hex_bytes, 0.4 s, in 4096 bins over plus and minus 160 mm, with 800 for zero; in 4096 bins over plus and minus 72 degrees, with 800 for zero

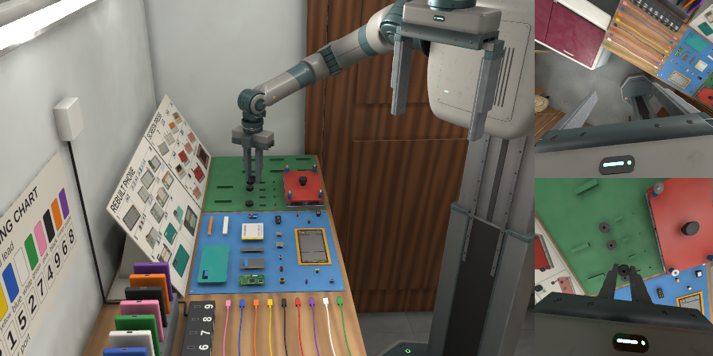R -57 764 1483, -1 100 -1, 88 1 -47, 26. L 253 281 736, 0 100 0, -62 0 79, 128. Base. Camera 843, -1 46 89, 100 2 0

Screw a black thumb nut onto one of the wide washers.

8CEC4E6AF7F57FF64AFFF800800800800800800000800800800
